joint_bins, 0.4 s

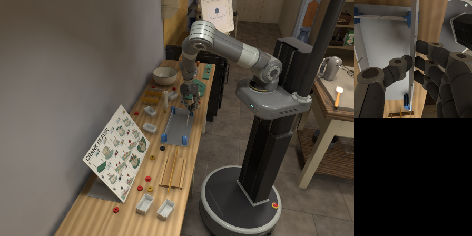R joints 0 58 -53 124 56 53 93, 325 -295 126, -9 5 -99, -86 49 10, 0, tips 0 -11 176, 30 10 177, 0 9 178, -30 10 177. Torso joints 930. Base. Camera 847 910 1036, -27 -75 -61, -94 33 1

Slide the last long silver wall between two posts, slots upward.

104 126 131 131 127 133 150 0 128 128 128 128 128 128 128 128 128 128 128 128 128 128 128 128
